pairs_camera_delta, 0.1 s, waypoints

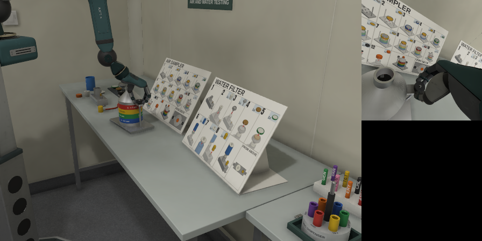R -183 -88 1408, -1 84 54, 100 -2 5, 21, tips 11 29 124, 25 65 125, 6 67 125. Base. Camera 1412, 0 -93 -36

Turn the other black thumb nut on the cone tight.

position x=+1 y=+1 z=-3 rotation rx=+0.4 ry=+0.2 rz=+0.4 grip=+9 thumb thumb_x=+0 thumb_y=-6 thumb_z=+0 index index_x=+0 index_y=+6 index_z=+0 middle middle_x=+0 middle_y=+5 middle_z=+0 | base forward=+0 left=+0 turn_left=+0.0
